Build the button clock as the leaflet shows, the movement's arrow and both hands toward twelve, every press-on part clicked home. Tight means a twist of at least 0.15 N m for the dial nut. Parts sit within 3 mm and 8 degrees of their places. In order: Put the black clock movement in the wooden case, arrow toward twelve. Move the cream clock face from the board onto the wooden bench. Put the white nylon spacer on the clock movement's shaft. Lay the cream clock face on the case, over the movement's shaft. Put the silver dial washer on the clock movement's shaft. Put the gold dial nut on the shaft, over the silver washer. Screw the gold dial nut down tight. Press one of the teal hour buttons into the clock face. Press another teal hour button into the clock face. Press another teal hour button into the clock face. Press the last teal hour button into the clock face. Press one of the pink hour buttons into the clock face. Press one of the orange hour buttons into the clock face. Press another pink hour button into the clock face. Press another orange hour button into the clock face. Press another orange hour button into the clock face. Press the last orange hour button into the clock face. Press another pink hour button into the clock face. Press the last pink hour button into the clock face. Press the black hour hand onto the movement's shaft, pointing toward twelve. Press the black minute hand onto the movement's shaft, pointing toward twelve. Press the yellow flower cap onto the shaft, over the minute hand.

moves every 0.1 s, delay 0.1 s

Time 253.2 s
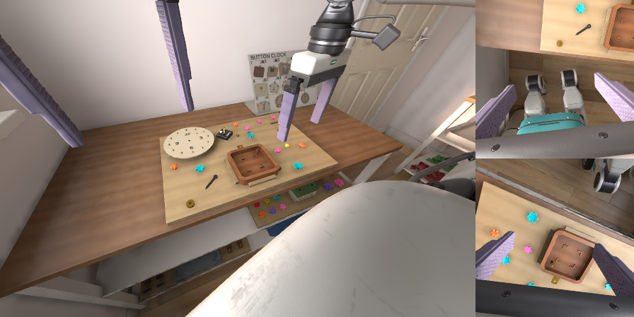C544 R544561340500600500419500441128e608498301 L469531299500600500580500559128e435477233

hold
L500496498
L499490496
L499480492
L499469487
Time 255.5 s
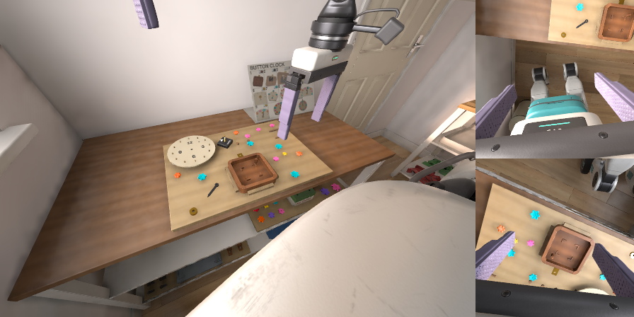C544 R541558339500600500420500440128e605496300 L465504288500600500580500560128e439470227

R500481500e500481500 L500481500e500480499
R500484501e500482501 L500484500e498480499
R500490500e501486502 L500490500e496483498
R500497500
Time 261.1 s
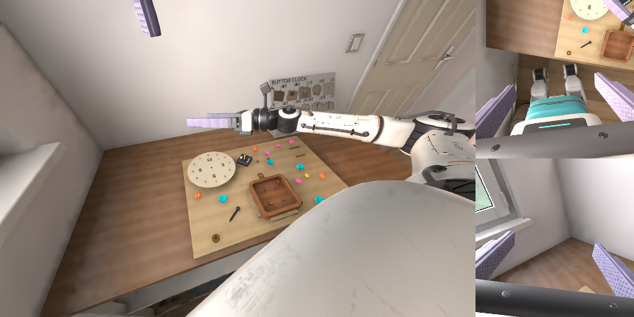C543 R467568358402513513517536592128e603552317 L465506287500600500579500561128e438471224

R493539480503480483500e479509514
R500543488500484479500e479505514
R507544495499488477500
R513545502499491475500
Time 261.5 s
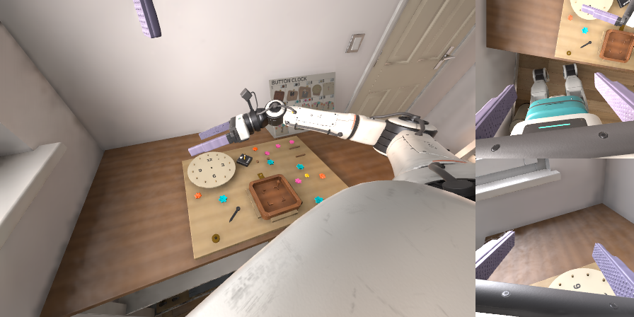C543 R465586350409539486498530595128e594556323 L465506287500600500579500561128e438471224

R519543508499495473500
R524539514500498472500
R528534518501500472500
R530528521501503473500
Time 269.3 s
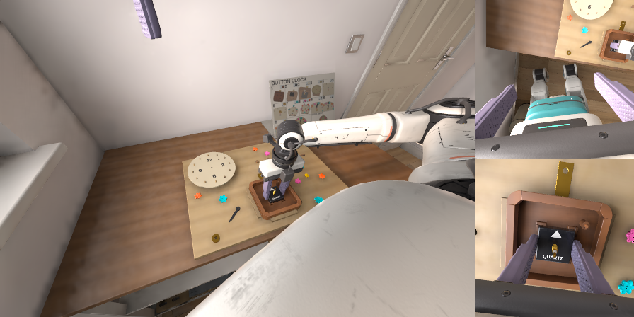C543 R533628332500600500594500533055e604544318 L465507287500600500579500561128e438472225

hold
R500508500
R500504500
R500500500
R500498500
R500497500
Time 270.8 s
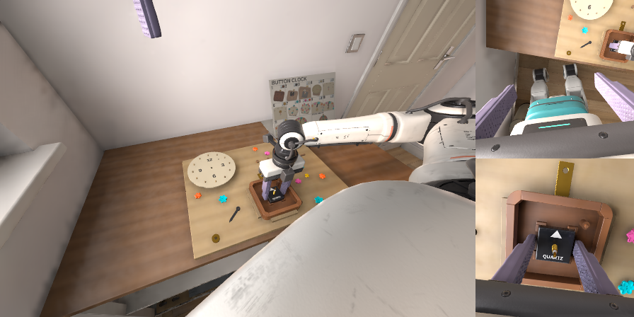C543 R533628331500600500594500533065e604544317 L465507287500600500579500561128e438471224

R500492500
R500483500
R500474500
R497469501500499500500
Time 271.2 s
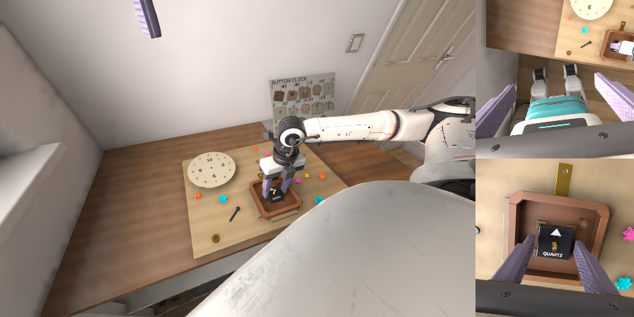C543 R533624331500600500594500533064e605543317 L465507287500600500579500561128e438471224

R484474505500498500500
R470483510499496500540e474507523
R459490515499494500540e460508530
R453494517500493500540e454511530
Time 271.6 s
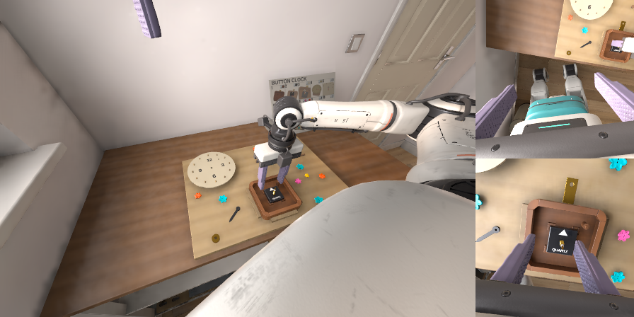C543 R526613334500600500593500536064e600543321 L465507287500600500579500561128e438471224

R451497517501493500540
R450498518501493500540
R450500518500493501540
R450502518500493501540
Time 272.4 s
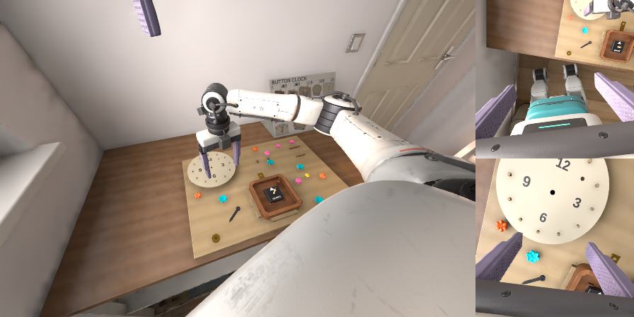C543 R483612348501600499584500555104e557550337 L465506287500600500579500561128e439471224

R495506503
hold
R500500500
R500500500501500500500
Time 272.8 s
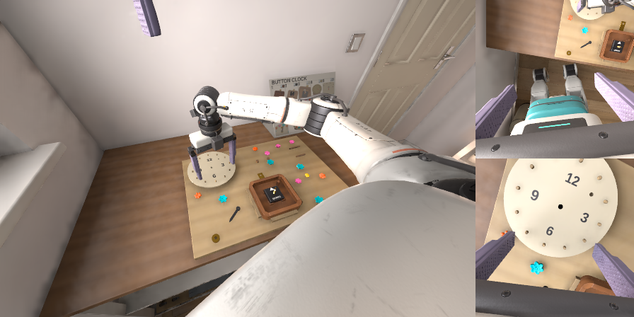C543 R479614350500600499583500556128e553551338 L465506287500600500579500561128e438471224

hold
hold
R501506500
R501513500
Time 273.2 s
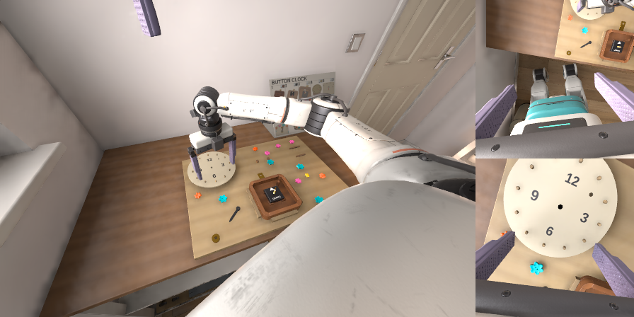C543 R479614350500600500583500556128e553551338 L465506287500600500579500561128e438471224

R502519500
R501520500
R501515500
R500509500
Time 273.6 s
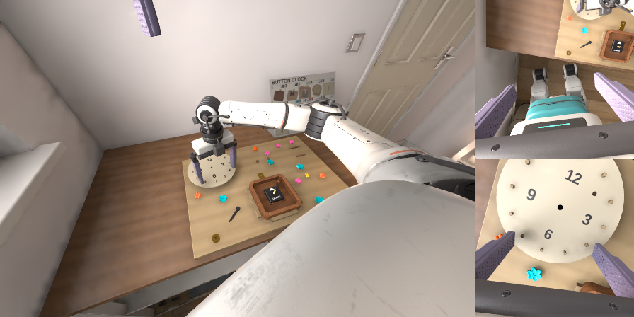C543 R480622350500600500583500556128e554554337 L465506287500600500579500561128e438471224

R500504500
hold
R500500500500500500478
hold
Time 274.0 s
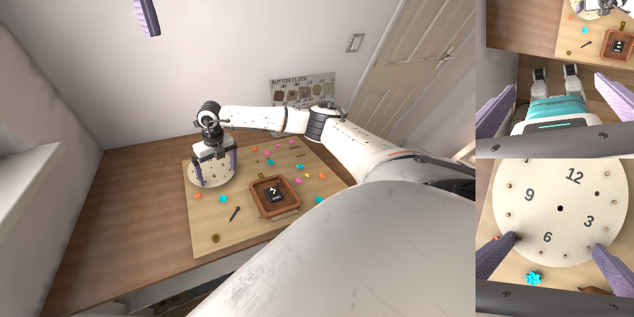C543 R480624350500600500583500556128e554555337 L465506287500600500579500561128e438471224

hold
hold
hold
hold
R500495499
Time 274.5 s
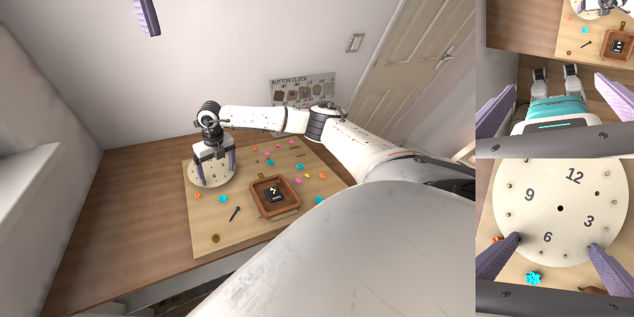C543 R480624350500600500583500556115e554555337 L465506287500600500579500561128e438471224

R496489498
R484487491
R472489482
R464493477
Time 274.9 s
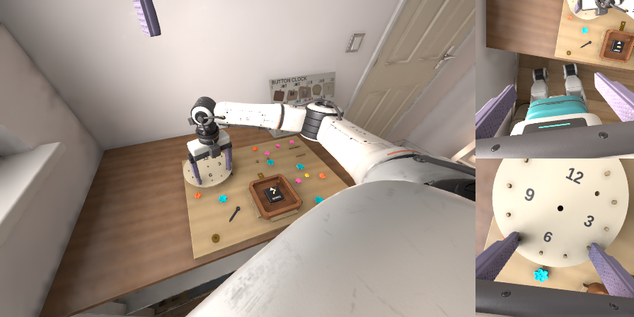C543 R475620347500600500583500556115e551554337 L465506287500600500579500561128e438471224

R459496475
R457499474
R457502474
R458504474
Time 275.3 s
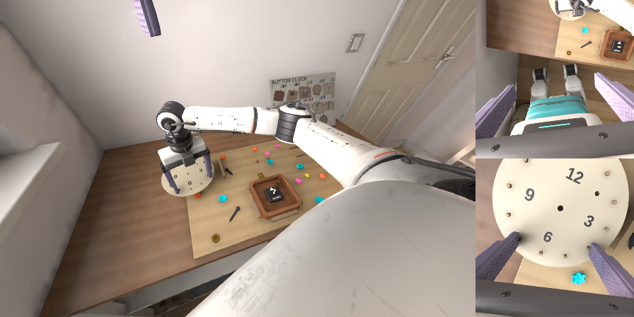C543 R457619335501600500583499556115e534554335 L465506287500600500579500561128e439471224

R458505474
R458508474
R460512475
R465518478
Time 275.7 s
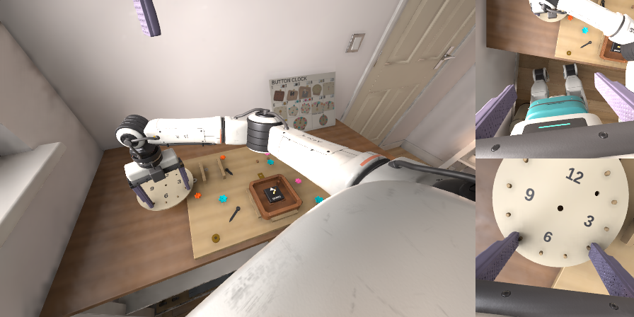C543 R438622323501600500583499556115e515555328 L465506287500600500579500561128e439471224

R471522483
R484523491
R495521497
R500515500
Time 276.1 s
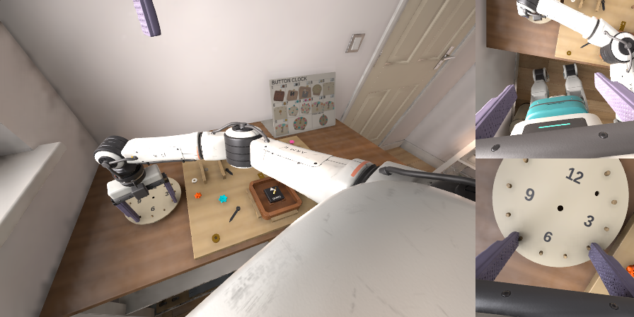C543 R428631317501600500583499556115e503559319 L465506287500600500579500561128e439471224

R501508501
hold
hold
R500500500
hold
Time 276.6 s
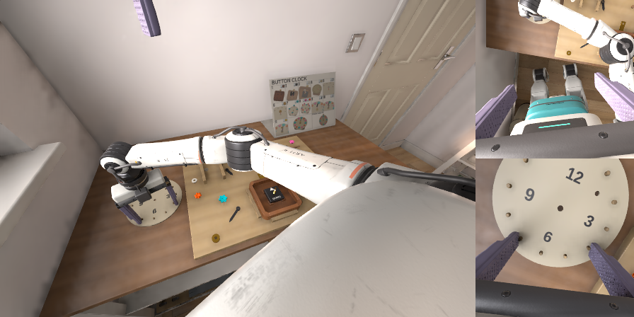C543 R428635317500600500583500556115e503561318 L465506287500600500579500561128e438471224

R500501500500500500513
hold
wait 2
R500499500
R500492500
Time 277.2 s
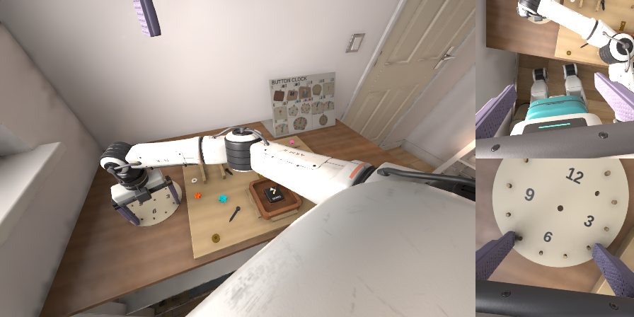C543 R428635317500600500583500556128e503561318 L465506287500600500579500561128e438471224

R501484502
R508478510
R516476520500500500460
R524480530500500500460
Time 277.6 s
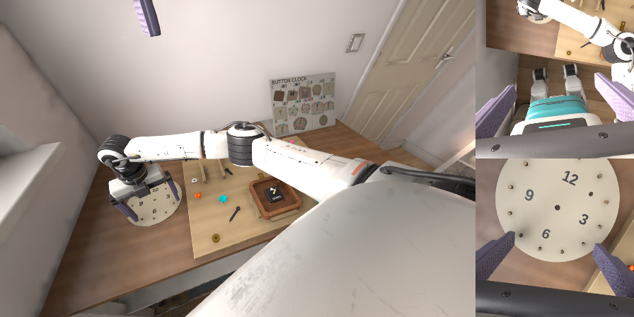C543 R430628319500600500583500556128e505558320 L465506287500600500579500561128e438471224

R529485536499500500460
R531490538
R531492539
R530496537500500499460
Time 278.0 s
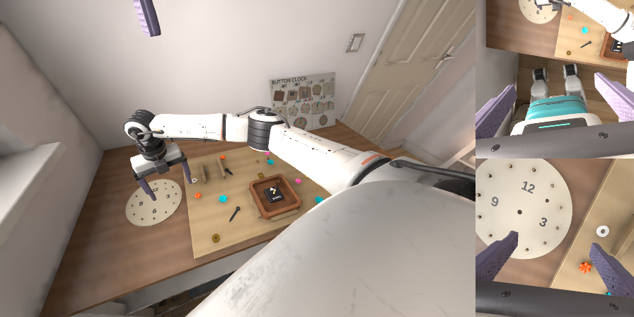C543 R442621334499600500583501556107e517554329 L465506287500600500579500561128e438471224

R527499534501500499460
R519503523501500499460
R510506512500500500460
R503505505500500500460
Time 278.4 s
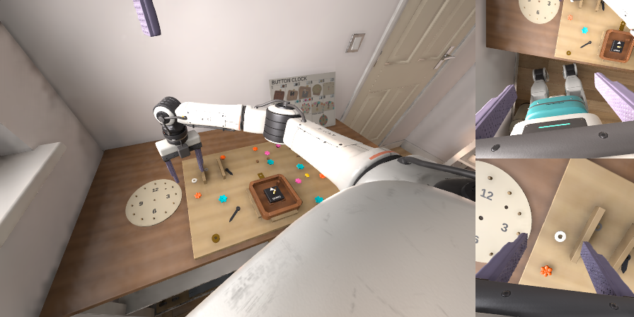C543 R453621348500600500582500557084e527553333 L465506287500600500579500561128e438471224

R501501502500500500472
hold
hold
hold
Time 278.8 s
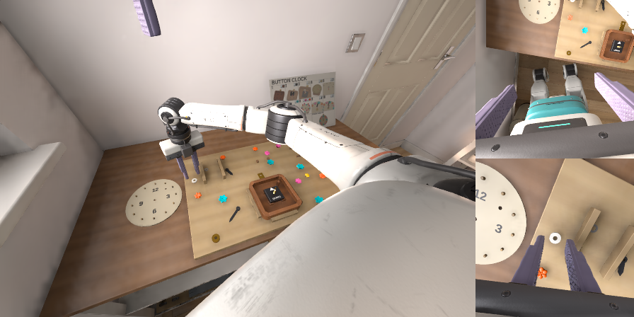C543 R454622350500600500582500557035e528554333 L465506287500600500579500561128e438471224

hold
R500506500500500500494
R501513500
R501519500
R501520500
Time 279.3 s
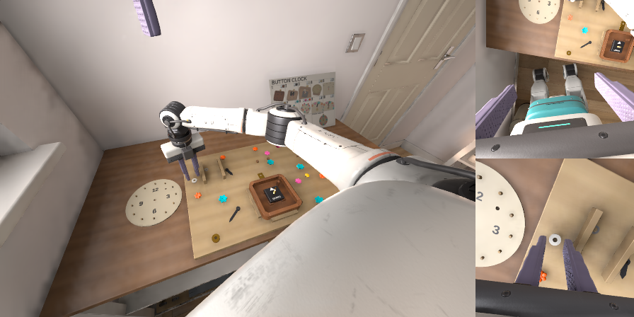C543 R454625350500600500582500557029e528555333 L465506287500600500579500561128e438471224

R501515499
R500508500
R500504500
hold
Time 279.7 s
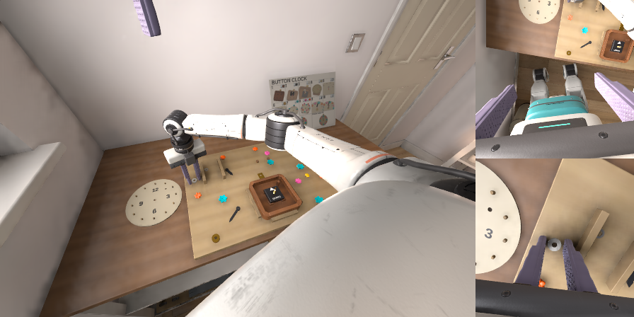C543 R454631350500600500582500557029e527558332 L465506287500600500579500561128e438471224

hold
R500500500
R500500500500500500485
hold
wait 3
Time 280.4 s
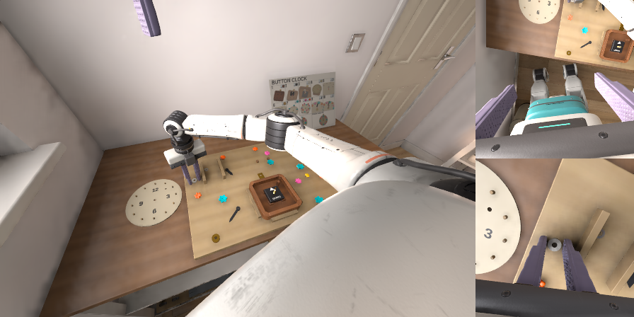C543 R454631350500600500582500557021e528558332 L465506287500600500579500561128e438471224

hold
R500500500500500500492
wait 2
R500492500
R502483499
R511472497500502500500
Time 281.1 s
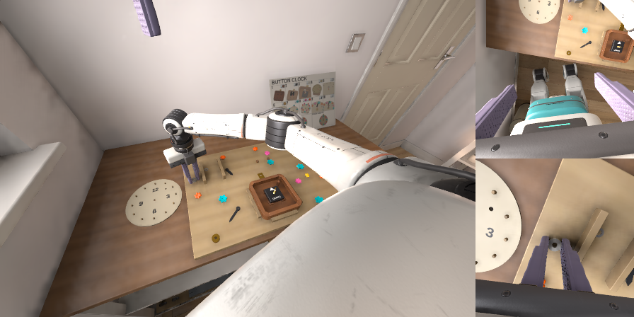C543 R455629350500600500582500557020e528557332 L465506287500600500579500561128e438471224

R521465495
R532467493500503500500
R541474490499504499500
R545481489499504499500
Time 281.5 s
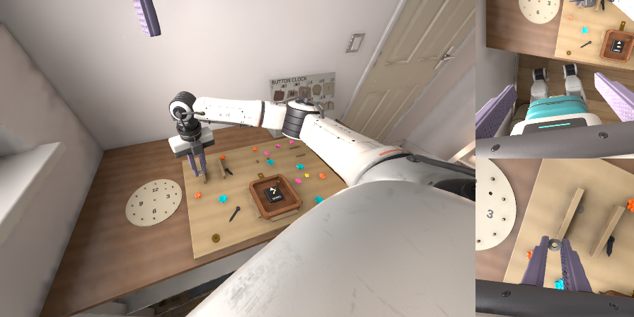C543 R466615347499600501585500553020e538552336 L465506287500600500579500561128e438471224

R548486488499505499500
R549491487499505499500
R550494488499505499500
R550496488499505499500
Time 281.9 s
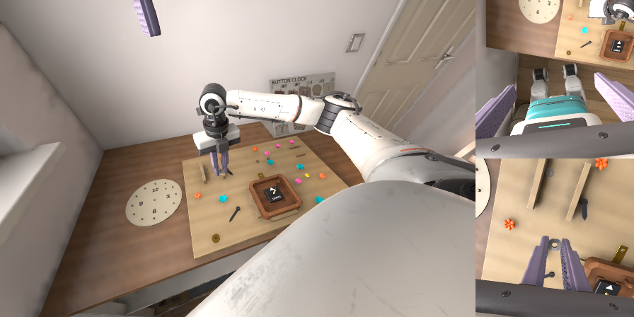C543 R487609342499600501588500547020e559550337 L465506287500600500579500561128e438472224

R550498488499505499500
R550500487499505499500
R550502487499504499500
R550504488499504499500
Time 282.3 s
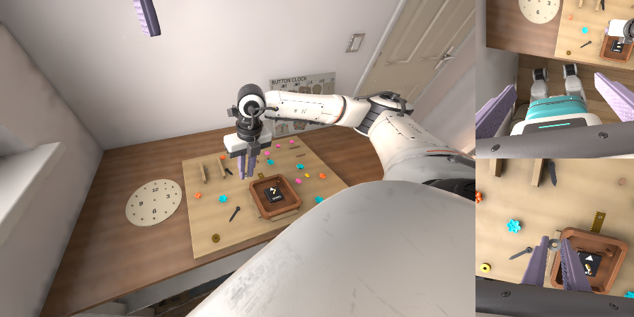C543 R509608337499600501592500540020e581548332 L465506287500600500579500561128e438471224

R548506488499505500500
R542508489499504500500
R533509492499503499500
R520510496
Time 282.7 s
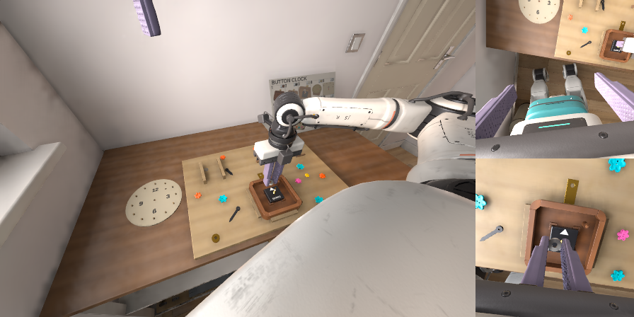C543 R529611332499600500594500534020e602543320 L465506287500600500579500561128e438472224

R508510498500501500500
R502506499
R500502500
hold
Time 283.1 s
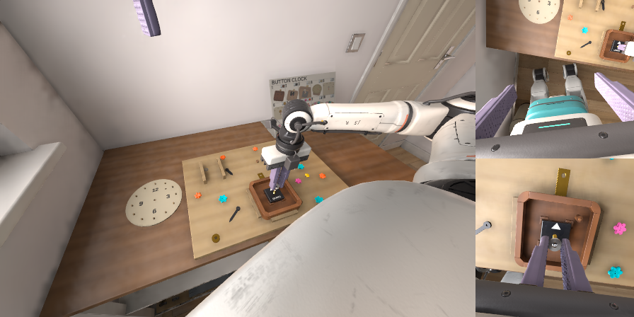C543 R533615331500600500594500533020e606541316 L465506287500600500579500561128e438471224

hold
R500502500
R500504500
R500505500
R500505500
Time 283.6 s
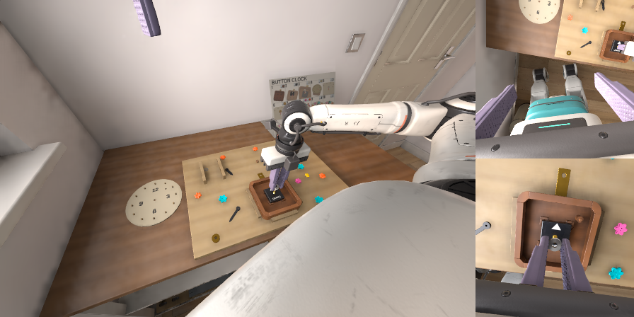C543 R532616331500600500594500533020e606541316 L465506287500600500579500561128e438471224

R500507500
R501509500
R500510500
R500510500
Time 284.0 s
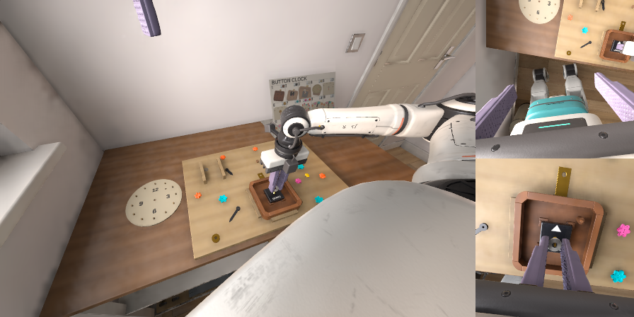C543 R533619331500600500594500533020e606542316 L465506287500600500579500561128e438471224

R500506500
hold
hold
R500504500
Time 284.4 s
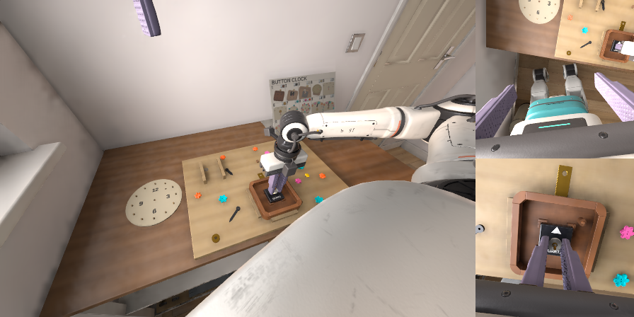C543 R533621331500600500594500533020e605542316 L465506287500600500579500561128e438471224

R500508500
R500508500
R500507500500500500510
R500504500500500500509
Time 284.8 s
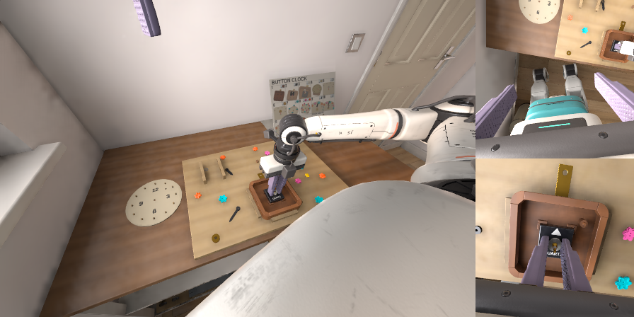C543 R533624331500600500594500533020e605543316 L465506287500600500579500561128e438471224

hold
hold
R500499500
R500492500
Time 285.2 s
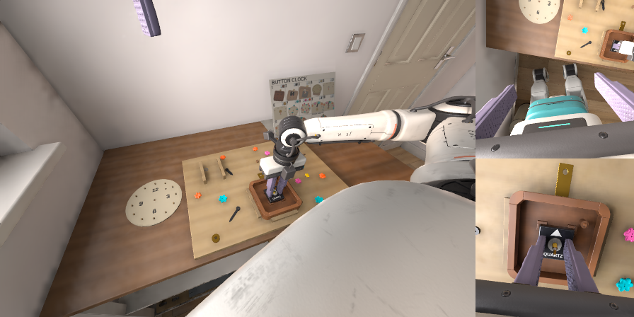C543 R533625331500600500594500533030e605543317 L465506287500600500579500561128e438471224

R499483500
R498475500
R493472499
R477479497500498499500e481503518
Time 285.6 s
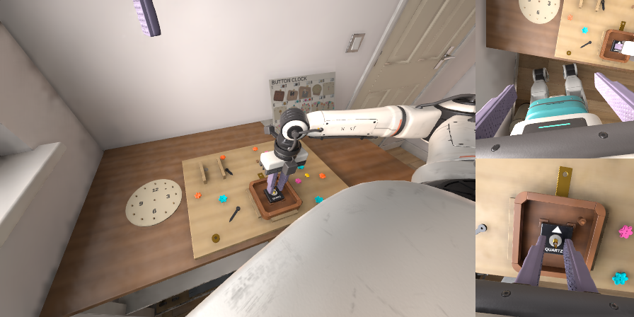C543 R532618331499600500594500533029e605542316 L465506287500600500579500561128e438471224

R460487495500496499540
R451492494500496500540
R449496493499497500540
R448499493500497500540
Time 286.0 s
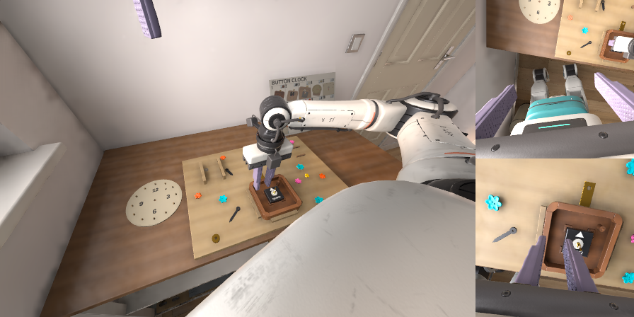C543 R517611329500600500593500537031e592546327 L465507287500600500579500561128e438471224

R448501494500496500540
R448502494500496501540
R448502493500496501536
R448503493501496501500
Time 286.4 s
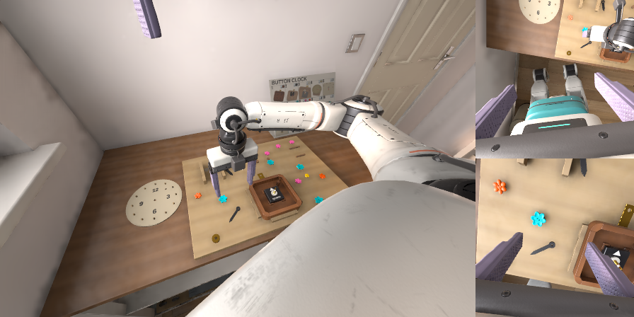C543 R493611326501600499591500542111e567551336 L465507287500600500579500561128e438471224

R448505494501496501500
R448506494500496501500
R448506494500496501500
R449506494500496501500
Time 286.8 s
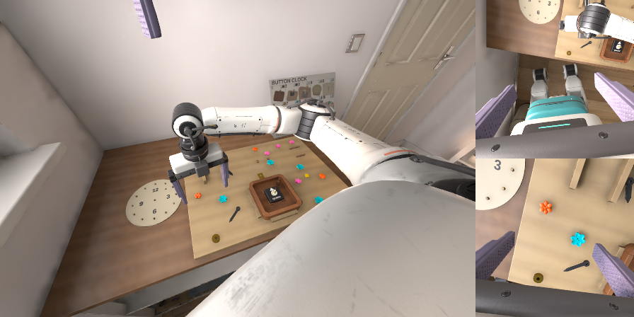C543 R470613323501600500588500548128e543554337 L465507287500600500579500561128e438471224

R449508494501497501500
R449510494501497501500
R449511494500496501500
R452514495500496501500
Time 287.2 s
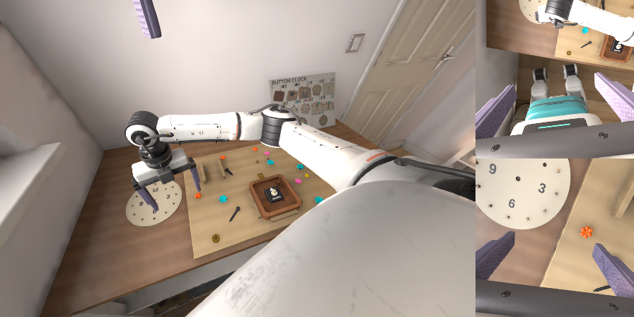C543 R447617320501600500585499552128e521555331 L465507287500600500579500561128e438471224

R458516496501497502500
R472515498501498502500
R486513500
R495509501
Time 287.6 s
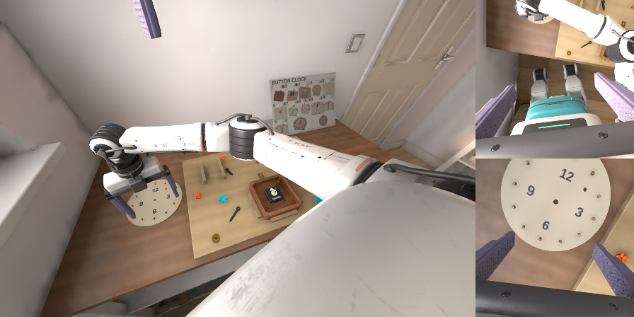C543 R430623317501600499583499556128e504555321 L465507287500600500579500561128e438471224

hold
hold
hold
R500506500
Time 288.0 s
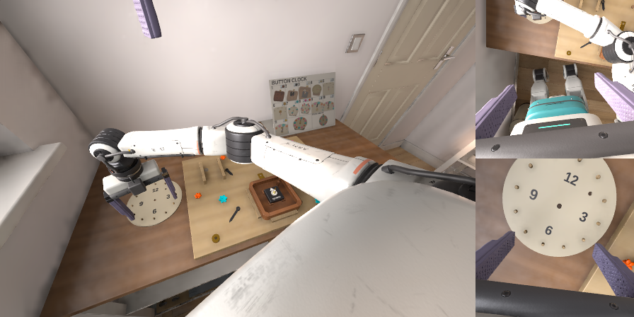C543 R428625317500600500583500556128e503556320 L465507287500600500579500561128e438471224

R500513500
R500518500
R500520500
R500515500
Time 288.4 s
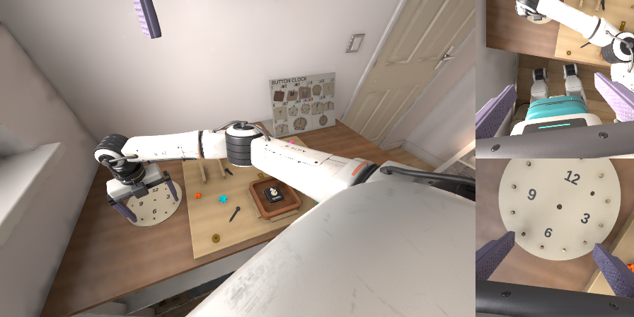C543 R428630317500600500583500556128e503558319 L465507287500600500579500561128e438471224

R500509500
hold
R500501500
R500500501500500500478
